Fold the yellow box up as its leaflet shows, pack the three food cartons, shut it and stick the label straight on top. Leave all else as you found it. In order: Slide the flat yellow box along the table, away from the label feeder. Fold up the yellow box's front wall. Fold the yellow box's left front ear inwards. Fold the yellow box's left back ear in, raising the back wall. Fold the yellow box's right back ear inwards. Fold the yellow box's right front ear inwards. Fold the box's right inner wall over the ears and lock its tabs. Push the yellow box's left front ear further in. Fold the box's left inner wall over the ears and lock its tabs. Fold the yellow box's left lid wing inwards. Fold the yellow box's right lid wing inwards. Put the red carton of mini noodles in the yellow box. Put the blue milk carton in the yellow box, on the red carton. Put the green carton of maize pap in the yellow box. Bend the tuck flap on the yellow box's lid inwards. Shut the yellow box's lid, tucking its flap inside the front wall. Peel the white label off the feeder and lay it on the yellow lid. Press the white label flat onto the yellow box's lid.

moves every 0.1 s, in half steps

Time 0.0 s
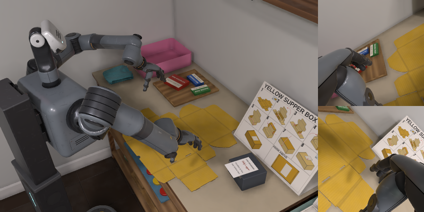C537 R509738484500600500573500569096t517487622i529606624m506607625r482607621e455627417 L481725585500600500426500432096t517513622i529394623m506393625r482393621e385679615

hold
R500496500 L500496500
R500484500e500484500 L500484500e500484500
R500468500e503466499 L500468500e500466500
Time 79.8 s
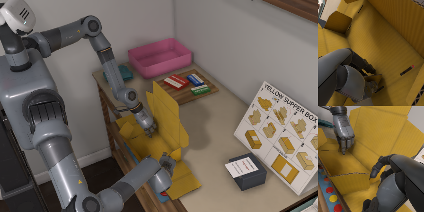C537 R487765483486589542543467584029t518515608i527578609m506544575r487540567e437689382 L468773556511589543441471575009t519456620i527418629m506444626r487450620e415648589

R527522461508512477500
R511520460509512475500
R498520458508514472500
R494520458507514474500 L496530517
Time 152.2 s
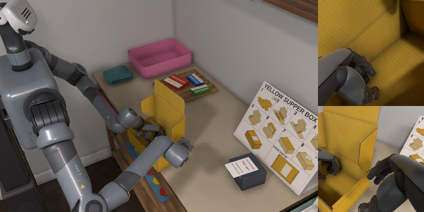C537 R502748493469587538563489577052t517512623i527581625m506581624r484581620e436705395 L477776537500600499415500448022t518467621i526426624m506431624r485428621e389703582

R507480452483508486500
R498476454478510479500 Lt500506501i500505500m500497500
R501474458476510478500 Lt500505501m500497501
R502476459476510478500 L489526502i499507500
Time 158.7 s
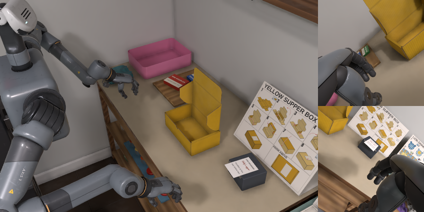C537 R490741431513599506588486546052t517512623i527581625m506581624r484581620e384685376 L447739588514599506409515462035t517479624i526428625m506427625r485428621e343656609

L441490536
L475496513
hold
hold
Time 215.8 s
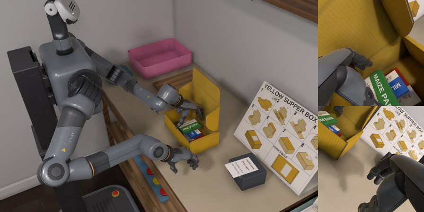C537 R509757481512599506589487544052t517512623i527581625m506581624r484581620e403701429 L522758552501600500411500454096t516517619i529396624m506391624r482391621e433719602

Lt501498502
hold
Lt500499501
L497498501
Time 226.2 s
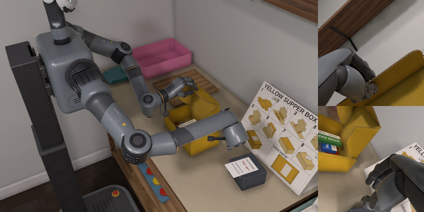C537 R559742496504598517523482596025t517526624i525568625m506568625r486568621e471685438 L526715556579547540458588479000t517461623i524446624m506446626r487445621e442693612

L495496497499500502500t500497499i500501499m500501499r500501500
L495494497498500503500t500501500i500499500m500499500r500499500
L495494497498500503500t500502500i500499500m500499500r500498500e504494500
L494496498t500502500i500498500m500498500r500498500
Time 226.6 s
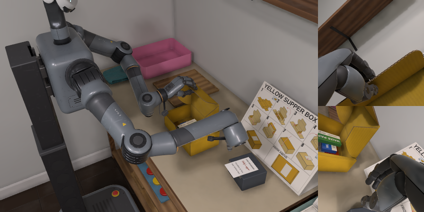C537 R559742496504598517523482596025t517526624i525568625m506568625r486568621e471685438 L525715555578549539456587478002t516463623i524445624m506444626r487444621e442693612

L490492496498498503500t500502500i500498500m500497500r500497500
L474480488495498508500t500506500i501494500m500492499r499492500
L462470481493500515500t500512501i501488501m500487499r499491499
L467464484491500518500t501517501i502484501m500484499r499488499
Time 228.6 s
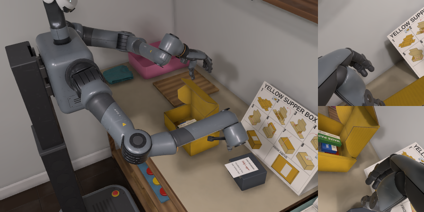C537 R559742496504598517523482596025t517526624i525568625m506568625r485568621e471685438 L534696560515599507412517455064t517494624i527413625m506413625r484413621e449679613

L526542507495498511500e506484499
L530548509495500511500e504494493
L523546505495500508500e501504491
L503542499497500505500
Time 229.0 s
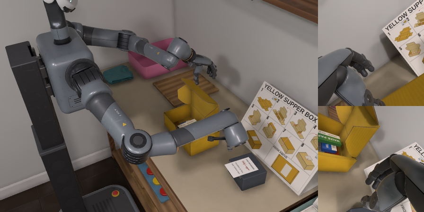C537 R559742496504598517523482596025t517526624i525568625m506568625r485568621e471685438 L540706561507600504412508454064t517494624i527413625m506413625r484413621e450677611

L484538492
L467530484
L458524480
L456528479
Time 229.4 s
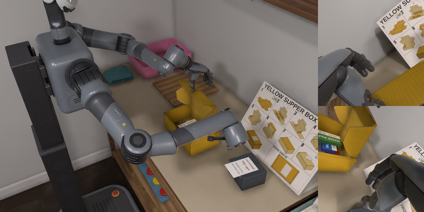C537 R559742496504598517523482596025t517526624i525568625m506568625r486568621e471685438 L533713558507600503411508454064t517493624i527413625m506413625r484413621e447682612

L458534480
L461536480
R500500507500498500500 L462538481e491518504
R500502545500486500500 L464540482
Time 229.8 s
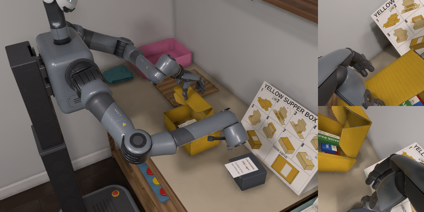C537 R559742497504598517522482596025t517526624i525568625m506568625r486568621e472685439 L525721554507600503412508454064t517493624i527413625m506413625r484413621e445688613

R501506588499474502500 L466540483
R502508608499468502500 L467546484
R504508609500466500500 L469548485
R503508606500468500500 L471550486r500502500
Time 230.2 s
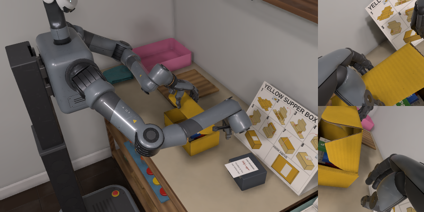C537 R559744518499598517500483598025t517526624i525568625m506568625r486568621e482690452 L517730550507600503412508454067t517495624i527412625m506412625r484412621e442693613

R501508607500468500500 L474546486t500493500i500503500m500502500r500505500
R501508607498468499500 L484530492t500492500
R499508606500470500500 Li500503500r500501500
R482512600500480500500 L502504501t501494500i500503500m500503500r500501500
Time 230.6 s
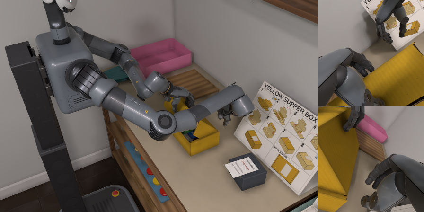C537 R559745542495599516476483595025t517526624i525568625m506568625r486568621e492692473 L513736548507600503412508454061t516491624i527414625m506413625r484416621e440696613

R461518594e501514532 Lt501494500i500504500
R450522589501498498500e494520517 Lm500503500
R450528582e490524520 Lt500496500i500502500
R463552550e486526517 Lt500499500i500501500
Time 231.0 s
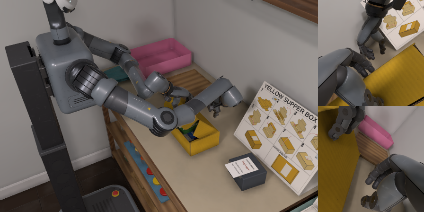C537 R550749560495599516472483594025t517526624i525568625m506568625r486568621e492696479 L514736548507600503412508454057t517489624i527416625m506415625r484416621e440696612

R477570514
R484552495 Lt500501500m500501500
R485522490
R490504494 Li500499500
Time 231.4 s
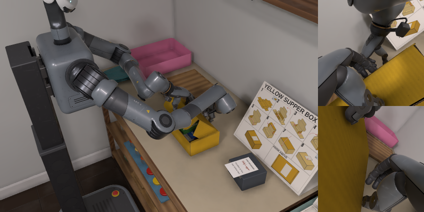C537 R545761563495598517472483594025t517526624i525568625m506568625r486568621e489700480 L514736548507600503411508454058t517490624i527416625m506416625r484416621e440696612

hold
R498500499
hold
L500502500
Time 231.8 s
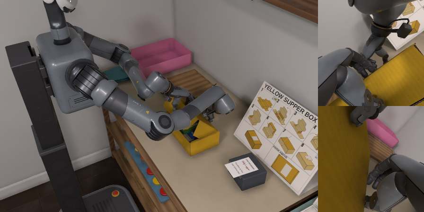C537 R544761562495598517472483594025t517526624i525568625m506568625r486568621e488700479 L514736548507600503411507454059t517490624i527415625m506415625r484416621e440696612

R501500498t500499499 L500512500
R501500498498502499500 L502524501e500500500
R501500498 L504528500501500498500
Rt500498500 L506528502503500495500t500499500
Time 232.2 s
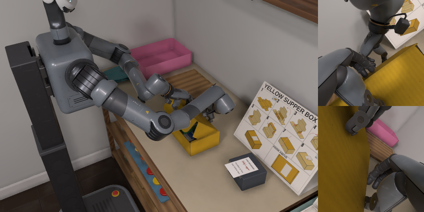C537 R544761562495599516473483595025t516526623i525568625m506568625r486568621e488700479 L514739548507600504411508454061t516493624i527415625m506415625r484416621e440696612

R501500498 L507530504504500493500
L507530504505500492500t501497500
L507530504505500489500
Rt501499501 L505530503506500487500
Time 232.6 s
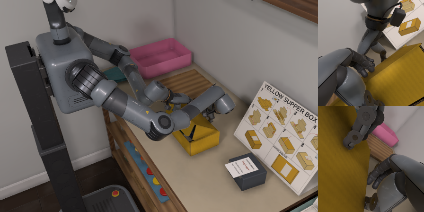C537 R544761562495599516473483595026t516525623i525568625m506568625r486568621e488700479 L515745548514599507412516455064t516495623i527415625m506415625r484417621e439698612

L499530502508500484500
L492528497511500479500
L487528494513498475500
L485526493512498477500e497508486
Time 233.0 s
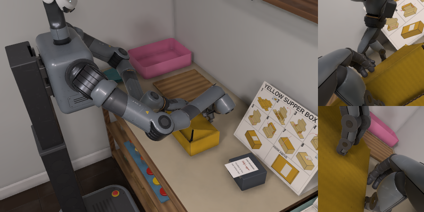C537 R544761562495599516473483595026t516525624i525568625m506568625r486568621e488700479 L514750548529595515416533457064t517495623i527415625m506415625r484417621e437700610

L490516496507500485500
L498504499
Li500501500m500501500
hold
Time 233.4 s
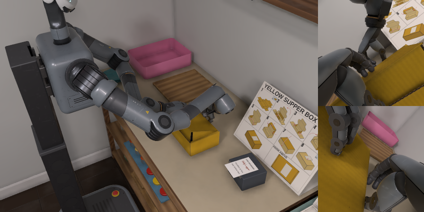C537 R544761562495599516473483595026t517525624i525568625m506568625r486568621e488700479 L513752547535592518418539458064t517495623i527414625m506414625r484417621e437701609

R502498501t501498500i500502500m500502500r500502500 L500500500499500502500t500497500
R512484503502500501500t501497500i500503500r500503500 L489494498492500512500t500499500
R523464501t501497500m500502500 L477490495488500523500t500501500i500499500m500499500r500499500
R530442479t500499500 L474498493490500520500t500503500i500498500r500498500
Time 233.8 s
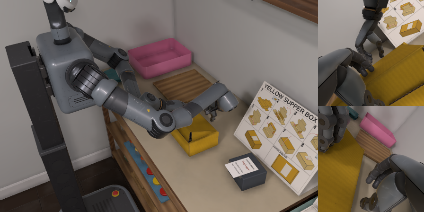C537 R548755562495598517473483595032t518522624i526570625m506570625r485571621e490698480 L510751547525596512415528456065t517494623i527413625m506412625r484416621e437701610

R534432450500504500500 L477512492t500504500i500498500m500499500r500497500
R527450420500514500500 L483526494501502498500t500504500i500498500m500499500r500497500
R518476400502522501500 L488534492504502493500t500506500i501494500m500496500r499493500
R514488393502524501500 L492538495504500493500t500504500i501494500m500496500r499492500e498508489
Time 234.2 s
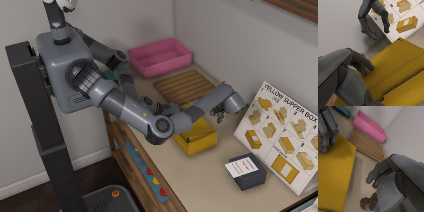C537 R553746543497598518484482597032t517522624i526570625m506570625r485571621e488695468 L506756545526596513415530457076t516500623i528408625m506407625r484410621e435703610

R513490394500526500500 L493536496i500496500m500496500
R514492395500526500500e465482425 L498528499
R514492395500524500500 L500520500500500500500i500501500m500499500
R513490394500524500500 L502510501t500499500
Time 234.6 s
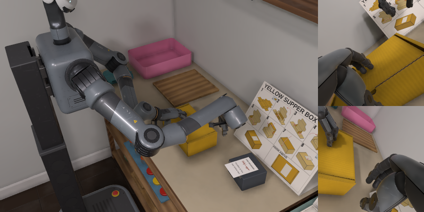C537 R557744520501598518503482598032t517522624i526570625m506570625r485571621e481691451 L506760545528595515416532457080t516501623i528406625m506404624r483406621e434704608

R514490393499526502500 L502504501
R516492394499526502500 L502480501m500501500
R513492402500526500500 L503454502m500502500
R500496429505528496500 L502438501m500502500e510482514
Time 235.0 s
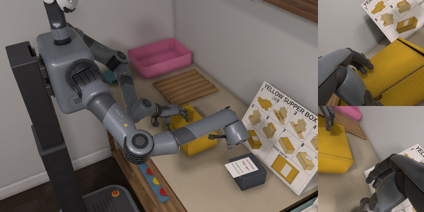C537 R560742498505598518523481595032t517522624i526570625m506570625r485571621e472687440 L506754545527595514415531457078t517500623i528406625m506405624r483406621e435704609

R485498457511530490500 L497440501e511482512
R479500470512532489500 L497464501e506490506
R478502472512532489500e438490460 L500488500e502496501
R479504473512530489500
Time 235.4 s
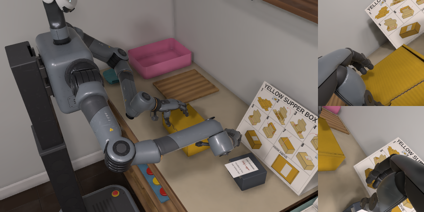C537 R556742491518595524544470585032t517522624i526570625m506570625r485571621e459685430 L506748545527595514415531457078t517500623i528406625m506406624r483406621e436701611

R479504473512530489500
R479504473512532489500 L500500500
R479502473512532489500
R479502473512532489500
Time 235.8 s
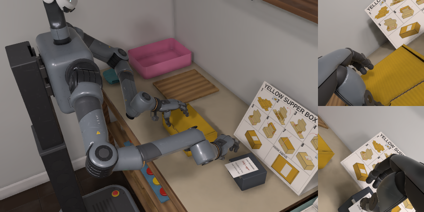C537 R552742484532591527560459569032t517522624i526570625m506570625r485571621e445684425 L506748545527595514415531457078t517500623i528406625m506406624r483406621e436701611

R479504473512532489500
R478504474512530489500e437522498
R479504477512528489500e416578524
R479504477512530489500e405608553
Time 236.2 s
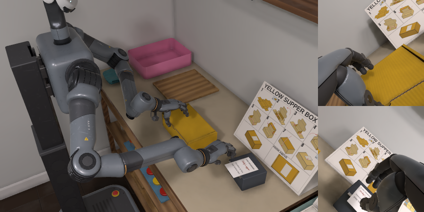C537 R548743478546585526570448549032t517522624i526570625m506570625r485571621e431690425 L506748545527595514415531457078t517500623i528406625m506406624r483406621e436701611

R479504477512532489500
R480504475512532489500
R482504477511530490500
R488504485507520493500
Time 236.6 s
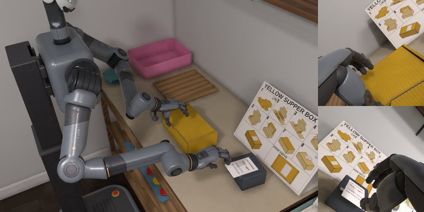C537 R545743473556580522574439529032t517522624i526570625m506570625r485571621e413710442 L506748545527595514415531457078t517500623i528406625m506406624r483406621e436701611

R496502495
hold
hold
hold
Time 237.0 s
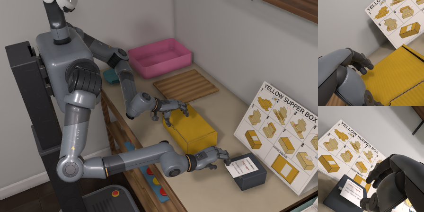C537 R544743472558578521574438526032t517522624i526570625m506570625r485571621e411712445 L506748545527595514415531457078t517500623i528406625m506406624r483406621e436701611

hold
R501520503503500488500
R503540502509500475500
R504550500511500471500
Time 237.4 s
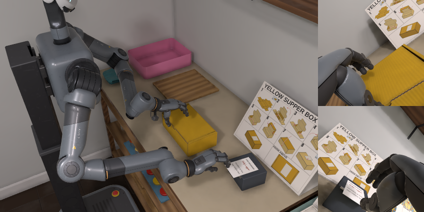C537 R545748473567570524566428523032t517522624i526571625m506571625r485571621e412710442 L506748545527595514415531457078t517500623i528406625m506406624r483406621e436701611

R507550500510500469500
R515550502510500469500
R526546507508500472500
R530528512506500483500
